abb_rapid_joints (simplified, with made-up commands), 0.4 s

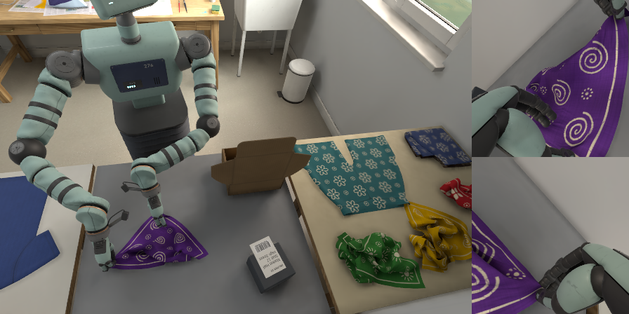R joints 63 45 -62 74 58 -70 83, 646 -238 816, 0 0 -100, 98 -21 0, 0, tips 13 34 103, 17 46 104, 4 47 104. L joints 68 7 -62 70 50 -100 111, 549 -69 815, 0 1 -100, -99 -14 0, 42, tips 12 -12 104, 17 -67 105, 3 -67 105. Torso joints 236. Base. Camera 968 16 1704, -54 26 -80, 35 93 6
T_ROB_R: MoveAbsJ [63.4,45.5,-61.9,74.3,57.8,-70.2,83.3], v10, fine, tool0;
T_ROB_R: g_MoveTo 0.0;
T_ROB_R: Set_thumb [13.1,33.9,102.7];
T_ROB_R: Set_index [17.0,45.6,104.1];
T_ROB_R: Set_middle [3.6,46.8,103.9];
T_ROB_L: MoveAbsJ [67.9,6.9,-62.4,69.8,50.1,-100.5,110.9], v10, fine, tool0;
T_ROB_L: g_MoveTo 41.8;
T_ROB_L: Set_thumb [12.5,-12.1,104.4];
T_ROB_L: Set_index [17.5,-66.5,105.4];
T_ROB_L: Set_middle [3.4,-66.5,105.3];
Set_torso [235.8];
Set_base [0.0,0.0,0.0];

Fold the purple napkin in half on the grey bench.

T_ROB_R: Set_thumb [13.6,38.2,101.3];
T_ROB_R: Set_index [16.9,42.6,102.8];
T_ROB_R: Set_middle [3.6,46.1,103.6];
T_ROB_L: MoveAbsJ [67.2,6.9,-62.6,70.4,49.5,-101.0,112.3], v20, fine, tool0;
T_ROB_L: g_MoveTo 43.8;
T_ROB_L: Set_thumb [12.2,-11.2,104.4];
T_ROB_L: Set_index [17.3,-67.3,105.3];
T_ROB_L: Set_middle [3.0,-67.7,104.8];
Set_base [0.0,0.1,0.0];
